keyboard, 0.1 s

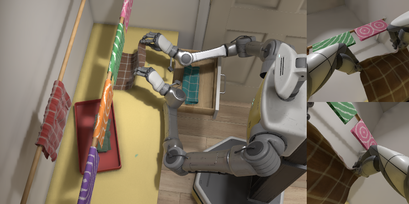R -48 1508 1163, -83 35 43, -31 -94 16, 0, tips 18 46 134, 26 55 136, 5 52 136, -11 51 131. L -74 1506 979, -80 34 49, 29 94 -18, 0, tips 18 -47 135, 18 -59 136, 5 -54 136, -11 -51 131. Base. Camera 2441, 0 88 47, 100 0 0

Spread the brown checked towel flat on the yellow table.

R> d9 f9 s1 k1 l2 L> d8 f8 s2 k1 l1
